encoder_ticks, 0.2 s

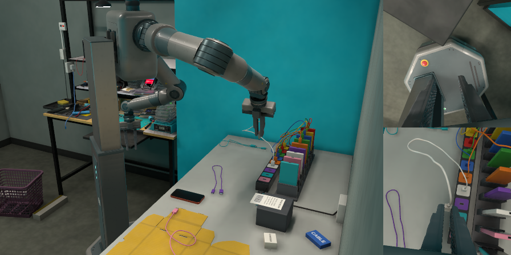R joints 70 88 -98 118 82 -44 -12, 460 -453 1051, 28 28 -92, 67 -75 -2, 12. L joints 40 -11 143 112 152 81 124, 84 328 736, -4 -23 -97, 99 -16 0, 40. Torso joints 938. Base. Camera -393 -1644 1605, 38 86 -35, 91 -41 0
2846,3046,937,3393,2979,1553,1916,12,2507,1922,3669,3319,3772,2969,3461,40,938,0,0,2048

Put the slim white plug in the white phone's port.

2803,3016,931,3221,3200,1710,1649,0,2507,1922,3669,3319,3772,2969,3461,40,938,0,0,2048
